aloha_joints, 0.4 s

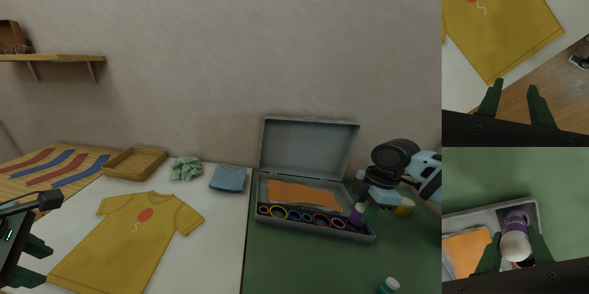R joints 110 70 -76 90 86 -93 129, 515 -481 865, 0 0 -100, -94 33 -1, 37. L joints 131 70 -85 132 91 -92 -9, 424 296 947, 21 -1 -98, -92 -34 -19, 37. Torso joints 345. Base. Head -7 28. Camera 225 -11 1275, 88 -11 -47, -12 -99 0
[2.281, 1.218, -1.489, 2.297, 1.588, -1.603, -0.150, 0.34, 1.917, 1.220, -1.320, 1.574, 1.496, -1.629, 2.251, 0.33, 0.345, 0.000, 0.000, 0.000, -0.125, 0.485]

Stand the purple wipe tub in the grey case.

[2.280, 1.218, -1.490, 2.298, 1.587, -1.601, -0.150, 0.34, 1.905, 1.221, -1.314, 1.574, 1.493, -1.623, 2.249, 0.00, 0.346, 0.000, 0.000, 0.000, -0.125, 0.484]
